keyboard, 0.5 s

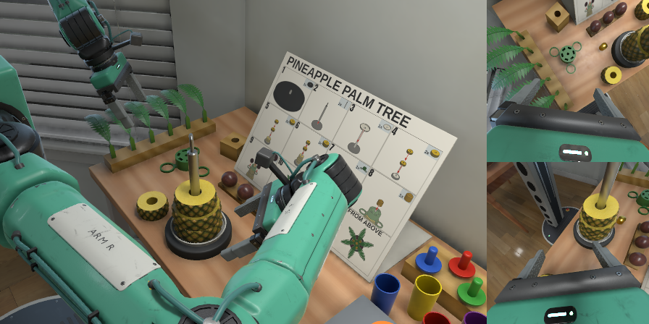R -11 602 573, -72 68 16, 20 -1 98, 97. L -252 564 925, 40 92 -3, -7 0 -100, 110. Camera 727, 0 61 79, 100 0 0

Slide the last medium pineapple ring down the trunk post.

R> d33 f41 s64 q20
